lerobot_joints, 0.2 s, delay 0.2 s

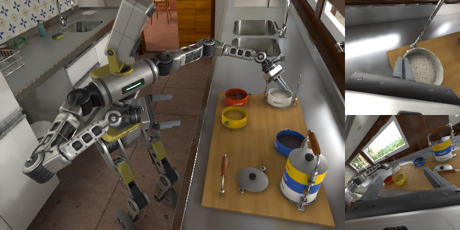R joints 66 57 -53 138 64 -30 -135, 389 -21 262, 46 88 -11, 83 -47 -30, 110. L joints 72 89 -81 63 -57 38 -39, 486 669 68, 77 4 -63, 4 -100 -1, 4. Torso joints 404. Base. Camera 958 -491 791, -62 51 -60, 67 73 -7
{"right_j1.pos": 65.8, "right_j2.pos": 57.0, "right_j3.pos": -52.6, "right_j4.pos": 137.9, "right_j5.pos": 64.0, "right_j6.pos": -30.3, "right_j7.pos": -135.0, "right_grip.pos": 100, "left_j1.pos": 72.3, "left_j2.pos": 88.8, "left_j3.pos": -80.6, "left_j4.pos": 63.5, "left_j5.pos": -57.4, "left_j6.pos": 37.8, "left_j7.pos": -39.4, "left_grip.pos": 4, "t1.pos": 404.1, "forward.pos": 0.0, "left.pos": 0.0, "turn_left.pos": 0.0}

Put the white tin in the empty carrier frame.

{"right_j1.pos": 65.8, "right_j2.pos": 57.0, "right_j3.pos": -52.6, "right_j4.pos": 137.8, "right_j5.pos": 64.0, "right_j6.pos": -30.3, "right_j7.pos": -135.0, "right_grip.pos": 100, "left_j1.pos": 71.9, "left_j2.pos": 88.6, "left_j3.pos": -80.8, "left_j4.pos": 63.2, "left_j5.pos": -56.5, "left_j6.pos": 37.4, "left_j7.pos": -40.1, "left_grip.pos": 16, "t1.pos": 404.1, "forward.pos": 0.0, "left.pos": 0.0, "turn_left.pos": 0.0}
